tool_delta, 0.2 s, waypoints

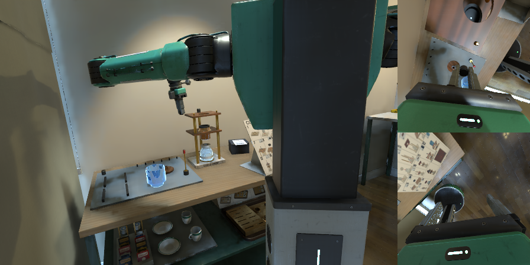R 691 -10 961, 0 100 0, 99 0 -16, 110. L -104 129 1111, 12 99 3, 56 -5 -82, 20. Base. Camera 461, -2 22 98, 100 7 0

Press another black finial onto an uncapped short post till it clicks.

R500500500500500500500 L514504482503501486480 B500500500
